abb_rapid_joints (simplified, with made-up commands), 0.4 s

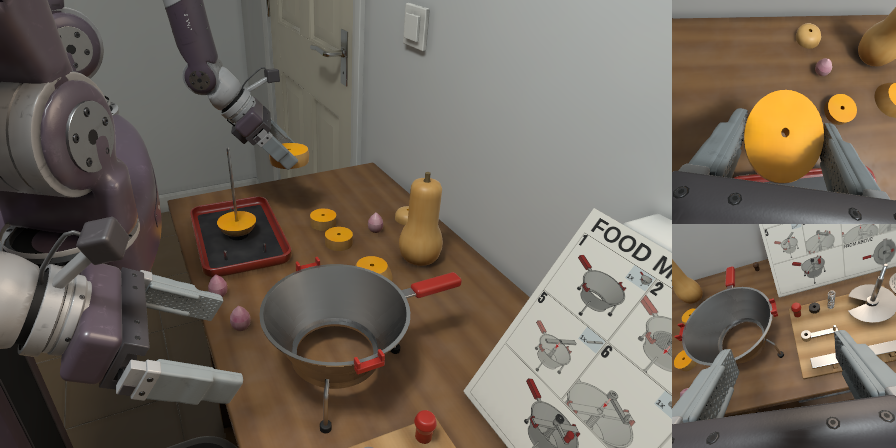R joints 124 7 50 136 66 51 -11, 167 -313 234, 84 -2 -55, -6 -100 -4, 94. L joints 24 1 72 98 132 35 9, 422 248 154, 64 -17 -75, -28 -96 -1, 70. Torso joints 769. Base. Camera 138 -673 574, 33 78 -52, 92 -39 0
T_ROB_R: MoveAbsJ [123.7,7.0,49.7,136.4,66.3,50.6,-11.3], v10, fine, tool0;
T_ROB_R: g_MoveTo 94.0;
T_ROB_L: MoveAbsJ [24.2,0.7,72.4,97.8,132.4,34.7,9.3], v10, fine, tool0;
T_ROB_L: g_MoveTo 69.6;
Set_torso [768.7];
Set_base [0.0,0.0,0.0];

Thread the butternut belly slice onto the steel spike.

T_ROB_R: MoveAbsJ [123.8,7.0,49.6,136.4,66.2,50.6,-11.2], v10, fine, tool0;
T_ROB_L: MoveAbsJ [23.7,-13.9,62.2,119.7,117.4,35.1,15.9], v300, fine, tool0;
T_ROB_L: g_MoveTo 68.4;
Set_base [0.1,0.0,0.0];
